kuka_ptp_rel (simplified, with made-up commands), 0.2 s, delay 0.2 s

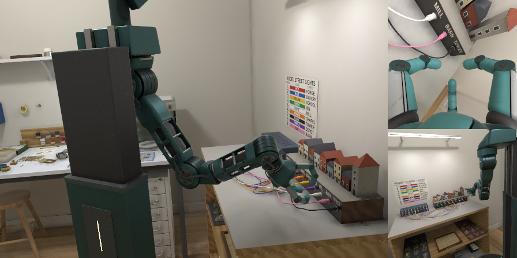R joints 88 26 94 45 -108 33, 229 -524 112, 41 -66 -63, -56 -73 39, 48, tips 0 -33 138, 28 16 138, -28 16 138. Torso joints 666. Base. Camera -766 -664 572, 85 47 -24, 47 -88 -7

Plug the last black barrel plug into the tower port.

PTP_REL {A1 2.17, A2 -2.91, A3 4.85, A4 2.35, A5 0.06, A6 -1.17}
GRIP(50.4)
